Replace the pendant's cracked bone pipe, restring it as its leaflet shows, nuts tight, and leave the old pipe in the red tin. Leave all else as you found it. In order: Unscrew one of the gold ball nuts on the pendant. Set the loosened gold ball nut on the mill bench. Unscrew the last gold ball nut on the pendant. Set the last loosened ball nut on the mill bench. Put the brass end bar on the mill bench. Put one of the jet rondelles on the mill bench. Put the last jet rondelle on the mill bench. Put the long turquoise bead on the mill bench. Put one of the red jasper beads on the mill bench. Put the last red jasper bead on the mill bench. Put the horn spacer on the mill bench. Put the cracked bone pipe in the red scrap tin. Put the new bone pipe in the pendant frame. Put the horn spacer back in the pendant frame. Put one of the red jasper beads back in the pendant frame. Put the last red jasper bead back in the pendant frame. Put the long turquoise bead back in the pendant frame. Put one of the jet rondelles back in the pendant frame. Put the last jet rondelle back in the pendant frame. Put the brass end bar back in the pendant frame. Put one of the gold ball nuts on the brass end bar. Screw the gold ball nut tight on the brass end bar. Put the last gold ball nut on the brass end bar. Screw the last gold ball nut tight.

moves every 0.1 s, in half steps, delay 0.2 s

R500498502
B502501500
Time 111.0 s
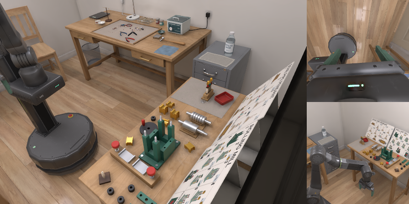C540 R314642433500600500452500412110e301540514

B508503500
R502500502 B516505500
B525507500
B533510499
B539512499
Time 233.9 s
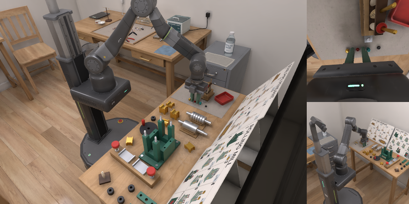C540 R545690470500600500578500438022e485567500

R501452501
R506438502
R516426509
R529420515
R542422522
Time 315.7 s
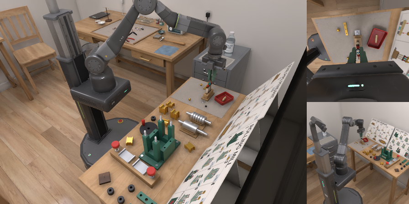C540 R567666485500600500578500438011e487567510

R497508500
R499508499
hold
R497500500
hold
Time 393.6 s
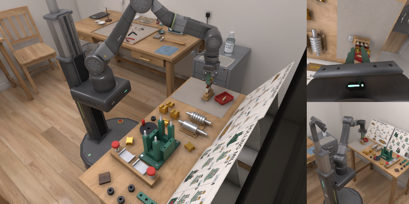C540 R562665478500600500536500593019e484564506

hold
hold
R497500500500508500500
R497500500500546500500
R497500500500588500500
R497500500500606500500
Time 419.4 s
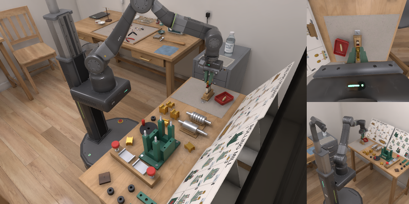C540 R562665478499600500424500565012e484565507

R497498500499604499500
R497498500500564500500
R499498501500522500500
hold
hold
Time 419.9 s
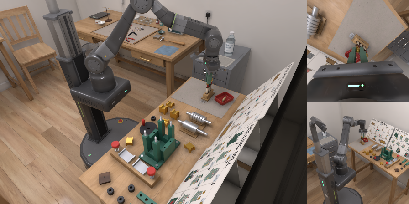C540 R562665478499600500494500600012e484565506

R497498500501500499510
hold
hold
hold
hold
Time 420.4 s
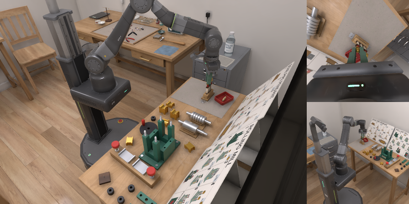C540 R562665478500600500495500600012e484565506

hold
R499498499
R499490499
R497482500
R497472500
R497466500
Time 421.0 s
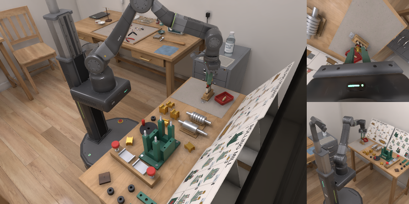C540 R562663478500600500495500600022e484564506

R499468499
R499474499
R497486500
R497494500
hold
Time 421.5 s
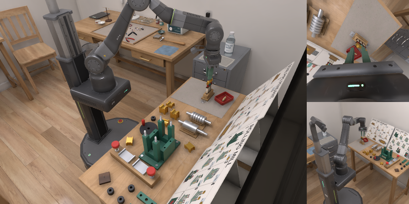C540 R562656478500600500495500600022e481562507

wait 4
R486488504500492500540
R469476507500484500540
R451460513500482500540
R440452516500482500540
R435446519500482500540
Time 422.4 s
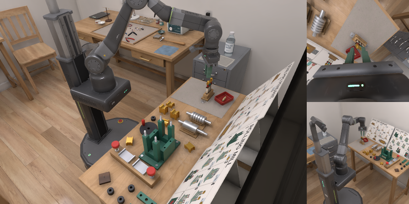C540 R559654479500600500489500599025e478559507

R435446519500482500540
R443454516500482500524
R458468511500484500500
R479484505501490501500
R493494502
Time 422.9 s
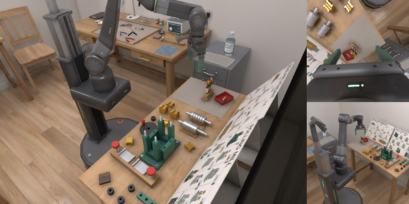C540 R542640484500600500470500595110e459547511

hold
hold
hold
hold
hold
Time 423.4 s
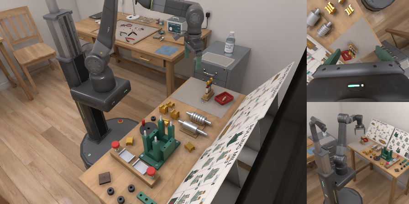C540 R540639484500600501467499595110e458547511

hold
hold
hold
hold
hold
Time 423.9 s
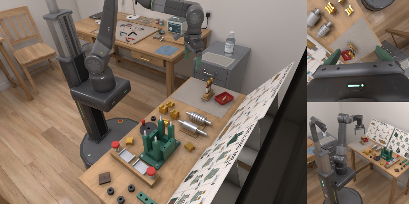C540 R540639484500600501467499595110e458547511

done
